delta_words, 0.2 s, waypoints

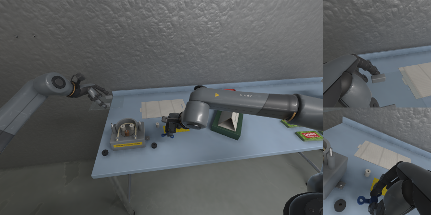R 33 459 391, -27 96 -4, -3 4 100, 2, tips 16 33 123, 25 59 125, 6 45 63, -14 43 57. L -277 376 520, 56 82 8, 21 -5 -98, 51, tips 16 -1 124, 28 -93 126, 6 -45 64, -14 -43 56. Base. Head -14 39. Camera 1406, 0 63 78, 100 0 0

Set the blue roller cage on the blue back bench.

R down 48 cw 2 close 2t502509497i499492497m500500500r500500500 L left 1 ccw 1 close 15t503477500i498522500m500500500r500500500 B500500500 E504500
